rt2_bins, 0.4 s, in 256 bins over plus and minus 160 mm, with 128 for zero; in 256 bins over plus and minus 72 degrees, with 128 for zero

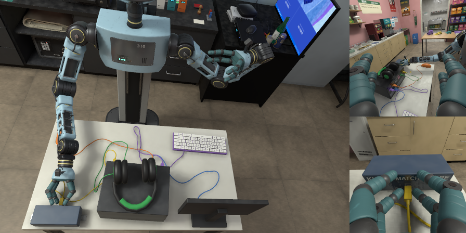R 711 -239 46, 94 0 -34, 0 -100 -1, 31, tips 18 -25 131, 19 23 131, -19 15 131, -19 -15 131. L 296 344 483, 40 -91 -7, -91 -39 -14, 112, tips 19 66 131, 19 -66 131, -19 -66 131, -19 66 131. Base. Camera 959 54 1084, -56 15 -82, 2 99 17

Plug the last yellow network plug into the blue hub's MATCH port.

0 115 128 127 127 122 128 180 128 129 128 128 126 128 128 134 128 128 122 128 128 128 128 128 128 128 0 128 128 128 128 128 128 128 128 128 128 128 128 128 128 128
